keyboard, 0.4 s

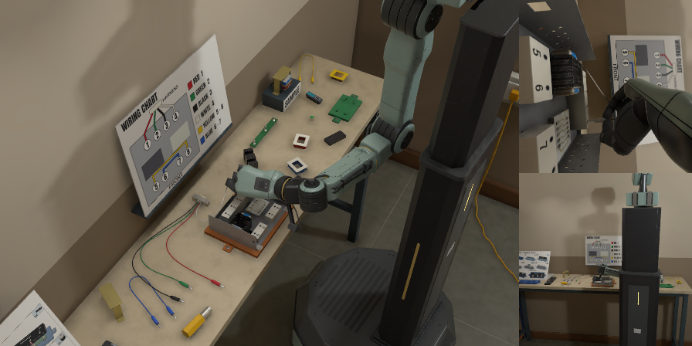R -45 1387 1274, -28 58 76, -94 -33 -9, 0, tips 18 45 129, 25 62 131, 8 54 75, -14 52 66. Base. Camera 1472, 0 73 69, 100 0 0

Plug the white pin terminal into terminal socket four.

> f1 w1 thumb 1 5 -4 index 1 -4 -4 ring 0 -1 1
